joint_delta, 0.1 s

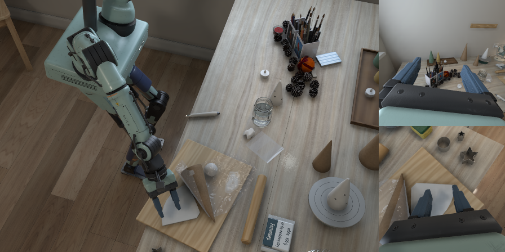R joints 37 30 -4 87 -43 11 -140, 393 -604 58, 40 -41 -82, -72 -70 0, 48. L joints 20 -25 -9 136 109 44 28, 341 302 385, 97 -21 -8, -22 -96 -16, 94. Torso joints 280. Camera 676 -1213 1435, -19 55 -81, 95 30 -2

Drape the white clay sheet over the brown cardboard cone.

R497535485485491475510497
